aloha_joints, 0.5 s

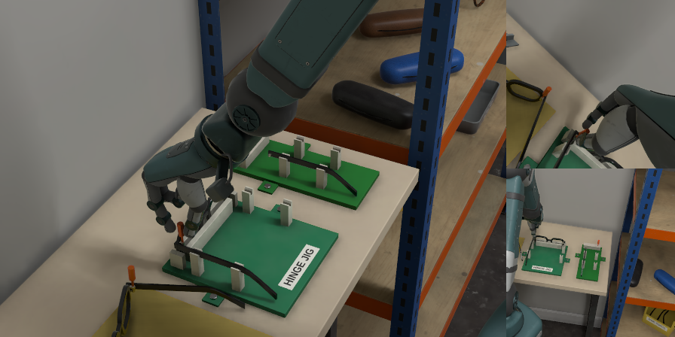R joints -22 30 119 -6 0, 545 209 76, 0 0 -100, 93 37 0, 4, tips 15 33 125, 18 59 126, 7 45 70. Torso joints 612. Camera -121 633 775, 61 -50 -62, -65 -76 -3
[-0.379, 0.524, 2.084, -0.110, -0.003, 0.04, 0.015, 0.033, 0.125, 0.018, 0.059, 0.126, 0.007, 0.045, 0.070, 0.612]

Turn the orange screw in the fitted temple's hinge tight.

[-0.379, 0.524, 2.083, -0.110, -0.003, 0.00, 0.017, 0.051, 0.122, 0.021, 0.042, 0.122, 0.007, 0.045, 0.069, 0.612]
